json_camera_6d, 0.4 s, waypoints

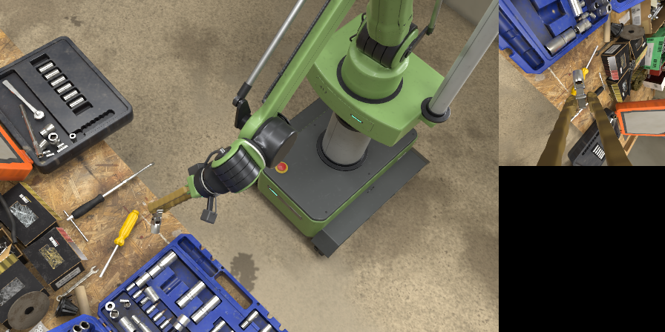R -206 93 1315, -70 34 63, -66 3 -75, 19. Camera 1343, 9 -48 -87
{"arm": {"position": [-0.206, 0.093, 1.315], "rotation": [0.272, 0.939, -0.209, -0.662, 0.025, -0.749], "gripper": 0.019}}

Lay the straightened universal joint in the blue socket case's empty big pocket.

{"arm": {"position": [-0.180, 0.152, 1.304], "rotation": [0.069, 0.824, -0.563, -0.780, -0.308, -0.545], "gripper": 0.000}}
